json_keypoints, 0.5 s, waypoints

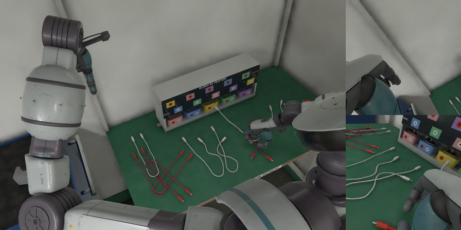R 512 -243 39, -16 23 -96, 89 45 -5, 7, tips 24 38 133, 26 78 135, 9 55 92. L 687 376 605, 0 0 -100, -100 0 0, 84, tips 22 14 152, 22 -126 154, 8 -55 93. Base. Camera -124 405 1190, 64 -25 -73, -43 -90 -8
{"right": {"points": [532.0, -270.8, 154.0, 500.1, -249.2, 39.5, 524.6, -237.0, 38.3], "thumb": [24.0, 38.5, 133.0], "index": [26.2, 78.1, 135.3], "middle": [8.9, 54.5, 92.4]}, "left": {"points": [687.7, 376.3, 725.2, 635.4, 376.2, 605.4, 739.0, 375.9, 605.0], "thumb": [21.5, 13.8, 151.9], "index": [21.8, -125.6, 154.0], "middle": [8.2, -54.8, 93.2]}, "base": [0.0, 0.0, 0.000]}

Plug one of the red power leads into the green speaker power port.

{"right": {"points": [524.9, -273.7, 142.3, 492.3, -251.9, 28.1, 516.0, -237.7, 27.4], "thumb": [24.2, 38.0, 133.2], "index": [25.8, 78.6, 135.8], "middle": [8.9, 54.6, 92.6]}, "left": {"points": [687.6, 376.3, 725.4, 635.3, 376.2, 605.6, 738.9, 375.9, 605.2], "thumb": [21.5, 13.7, 151.9], "index": [21.6, -129.6, 152.5], "middle": [8.2, -54.1, 93.5]}, "base": [0.0, 0.1, 0.000]}
